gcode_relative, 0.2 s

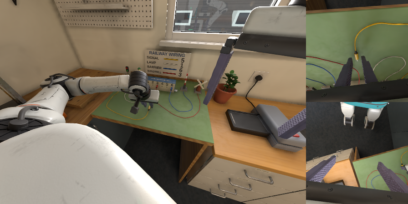R 372 8 279, 0 0 -100, 0 100 0, 128. L 447 354 39, 44 25 -86, -49 87 0, 27. Camera 134 55 439, 57 49 -66, 65 -76 0

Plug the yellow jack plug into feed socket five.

T2 G91 G1 X2.8 Y1.6 Z-11.5 A0.0 B0.0 C-0.5 S26.9
